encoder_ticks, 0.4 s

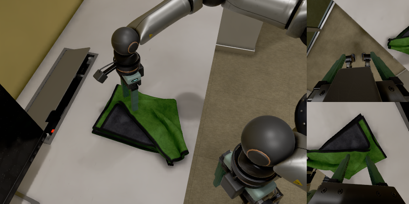R joints 96 63 -102 74 -85 83 12, 486 -451 72, 2 1 -100, -2 -100 -1, 49. L joints 105 1 -89 64 103 -98 65, 473 -31 213, 0 0 -100, 0 -100 0, 80. Torso joints 242. Camera 708 74 798, -30 -53 -79, -86 50 0
3137,2767,884,2895,1078,2988,2181,49,3246,2054,1038,2776,3223,934,2782,80,242

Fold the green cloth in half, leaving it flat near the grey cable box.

3120,2730,898,2780,1084,2993,1907,41,3246,2054,1038,2776,3223,934,2782,80,242
